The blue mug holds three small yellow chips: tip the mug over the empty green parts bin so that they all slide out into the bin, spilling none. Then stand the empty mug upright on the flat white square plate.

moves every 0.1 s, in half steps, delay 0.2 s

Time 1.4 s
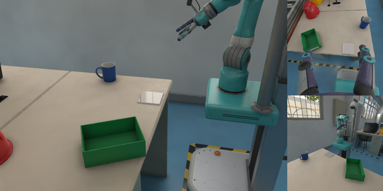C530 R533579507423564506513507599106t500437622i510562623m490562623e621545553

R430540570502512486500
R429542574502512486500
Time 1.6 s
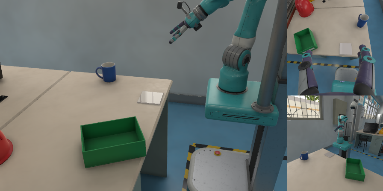C530 R526583514428568509517504599106t500437622i510562623m490562623e622543546

R431542578502510486500
R433542582502508488500
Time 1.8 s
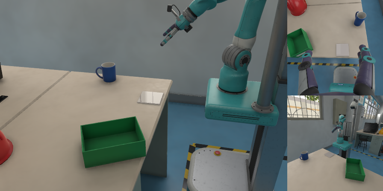C530 R518587521432572512521503598106t500437622i510562623m490562623e619542539

R434542583502506491500
R434544583
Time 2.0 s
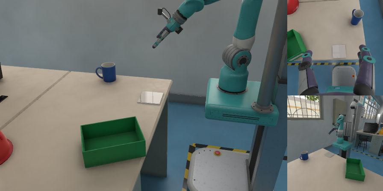C530 R511592530437576515524502597106t500437622i510562623m490562623e613540535

R437544583
R437544583502502501500
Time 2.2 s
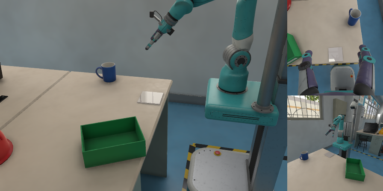C530 R504596538439578516526501597106t500437622i510562623m490562623e605540533

R437544583
R437548583
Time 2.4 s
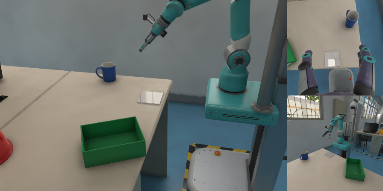C530 R497601547440578516526500596106t500437622i510562623m490562623e597540533

R439550582
R440552580
